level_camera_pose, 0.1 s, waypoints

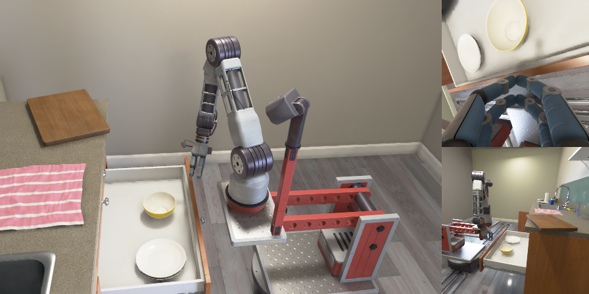R -31 1213 1509, -13 87 -48, 13 49 86, 0, tips 18 -5 146, 18 7 147, -18 6 147, -18 -6 147. Base. Camera 1390, 4 57 82, 100 -7 0
R492803627487587452513549586000t500500500i500500500m500500500r500500500 B500500500

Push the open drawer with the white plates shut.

R502805642479588457525548584000t500503499i500494498m500495497r500505498
